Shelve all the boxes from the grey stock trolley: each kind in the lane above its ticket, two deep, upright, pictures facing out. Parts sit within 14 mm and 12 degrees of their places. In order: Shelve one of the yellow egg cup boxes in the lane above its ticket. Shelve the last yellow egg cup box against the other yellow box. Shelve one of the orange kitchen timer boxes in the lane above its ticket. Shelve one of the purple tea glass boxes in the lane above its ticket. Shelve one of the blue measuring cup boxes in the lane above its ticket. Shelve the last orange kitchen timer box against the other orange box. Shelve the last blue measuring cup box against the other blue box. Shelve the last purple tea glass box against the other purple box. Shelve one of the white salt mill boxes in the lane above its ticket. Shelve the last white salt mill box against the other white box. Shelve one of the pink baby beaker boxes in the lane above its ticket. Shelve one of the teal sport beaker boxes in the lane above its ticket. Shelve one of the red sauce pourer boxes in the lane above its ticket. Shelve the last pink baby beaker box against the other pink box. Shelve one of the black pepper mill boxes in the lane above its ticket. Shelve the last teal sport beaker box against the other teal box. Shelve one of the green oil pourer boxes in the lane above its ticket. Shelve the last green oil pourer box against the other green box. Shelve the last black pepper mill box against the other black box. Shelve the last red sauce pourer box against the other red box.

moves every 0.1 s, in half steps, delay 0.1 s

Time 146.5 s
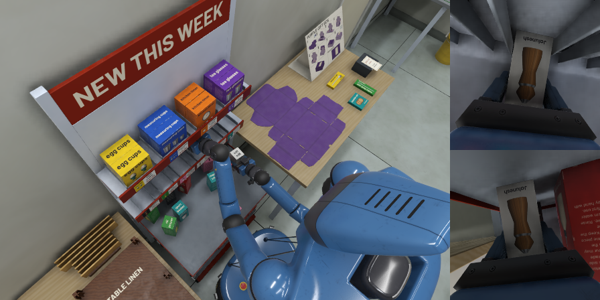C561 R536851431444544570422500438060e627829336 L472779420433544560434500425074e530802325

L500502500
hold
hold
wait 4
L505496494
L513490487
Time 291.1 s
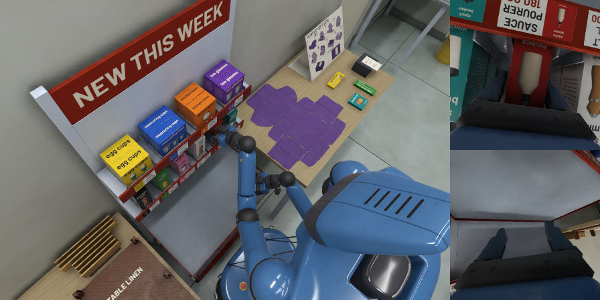C561 R546834382424564509488500401079e640825320 L501781431433545559434500425074e544799331

hold
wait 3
L502498498
L509492493
L518488484
L527480475
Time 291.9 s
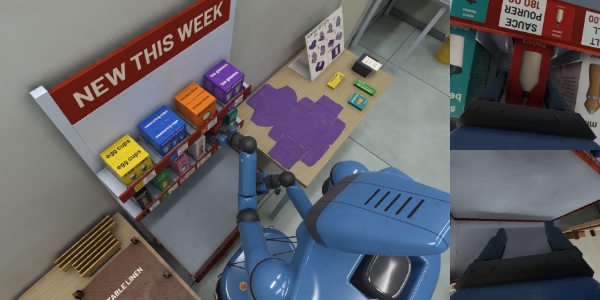C561 R546834382424564509488500401079e640825320 L502779430433545559434500425074e545799331

L536474465
L546468459
L551468453
L540486446498502500500
L524510440
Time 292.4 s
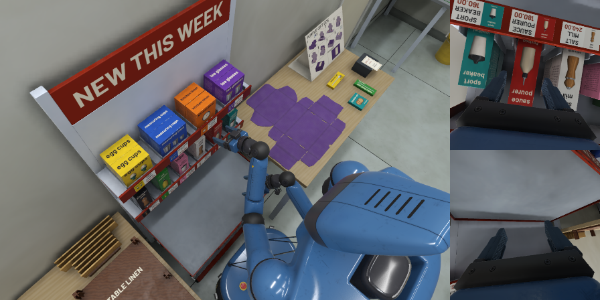C561 R546834382424564509488500401079e640825320 L514772419434545560433500426074e550802328

L511540429498504498500
L500562418496506496505
L495574413496506496500
L491578415496504498500
L488582416494504497500
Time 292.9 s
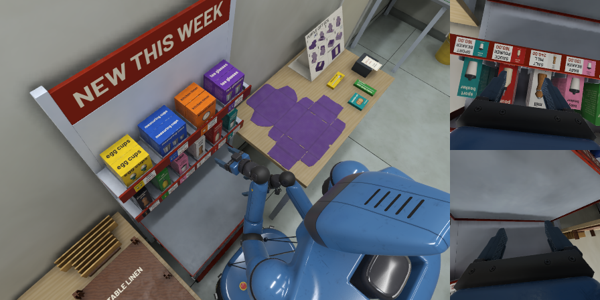C561 R546834382424564509488500401079e639825320 L515786398438549562429500429074e550816311

L490580419494506495500
L490578417496506496500
L491580415496506496500
L493578415496506496500
L493576415496506498500
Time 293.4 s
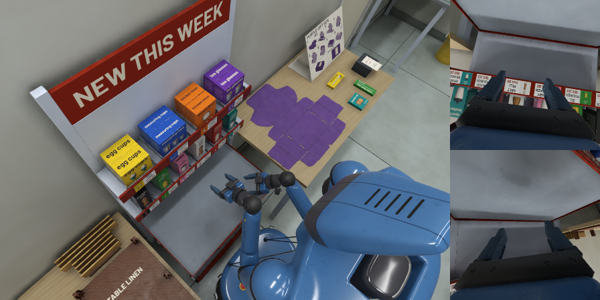C561 R546834382424564509488500401079e639825320 L513809374444553563425500433079e548828279

L495574413494506497500
L497572413494506495500
L498566419
L499556430498504498500
L499540450
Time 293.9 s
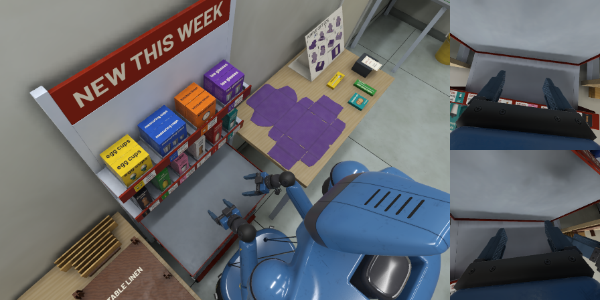C561 R546834382424564509488500401079e639825320 L512828351449557564422500437079e551828244

L499524470
L499512488
L500504498
hold
hold
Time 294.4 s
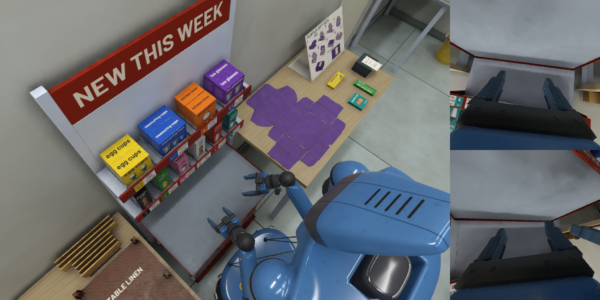C561 R546834382424564509488500401079e640825320 L512833345450558564421500438079e553825232

hold
hold
hold
hold
hold
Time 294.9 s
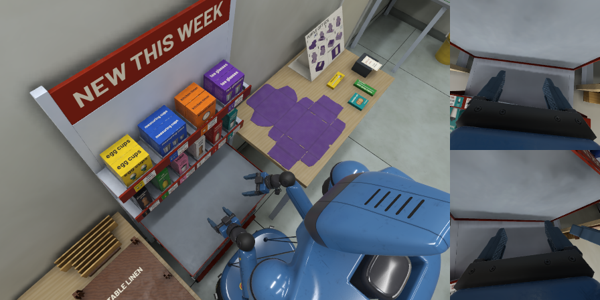C561 R546834382424564509488500401079e640825320 L512833345449558564421500438079e553825232

hold
hold
hold
hold
hold
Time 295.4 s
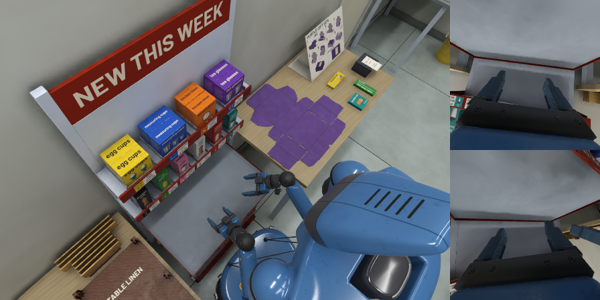C561 R546834382424564509488500401079e640825320 L512833345449558564421500438079e553825232

done
